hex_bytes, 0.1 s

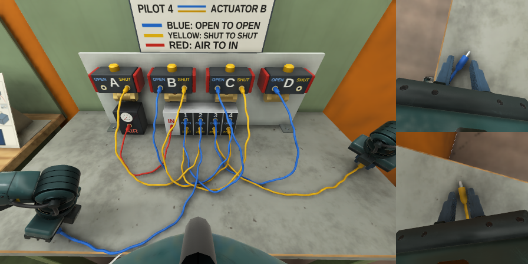R 591 466 353, 44 87 24, 48 0 -88, 23. L -376 465 148, -51 86 -8, -1 9 100, 32. Base. Head 0 42. Camera 492, 0 67 74, 100 0 0

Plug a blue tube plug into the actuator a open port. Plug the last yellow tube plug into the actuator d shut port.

7E8800828800800800C957EB8028278098017F6B64800800800800800
